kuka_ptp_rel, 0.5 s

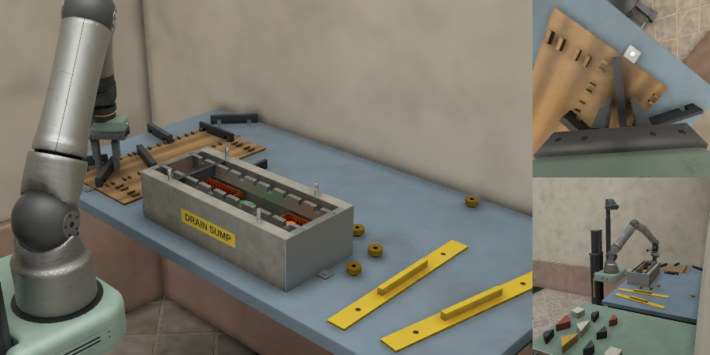R joints -24 31 28 104 -18 50 21, 396 357 24, 0 0 -100, -63 78 0, 34. Torso joints 397. Base. Camera -529 -1147 777, 63 65 -42, 71 -70 -2

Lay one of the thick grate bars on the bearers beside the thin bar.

PTP_REL {A1 0.23, A2 0.53, A3 0.06, A4 0.12, A5 0.15, A6 -0.62, A7 -0.23}
GRIP(0.0)
